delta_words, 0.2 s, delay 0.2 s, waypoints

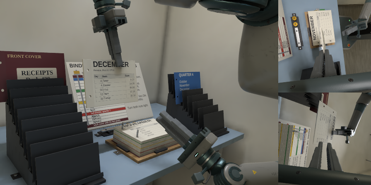R 97 232 723, -75 -48 46, 33 -87 -36, 14. L -65 82 805, 30 95 -8, 65 -26 -71, 4. Base. Camera 383, 2 21 98, 100 -10 0

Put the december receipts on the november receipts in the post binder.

R right 2 up 14 near 4 tipaway 4 tipleft 4 L right 60 down 20 away 40 tipnear 11 tipright 11 close 4 B500500500
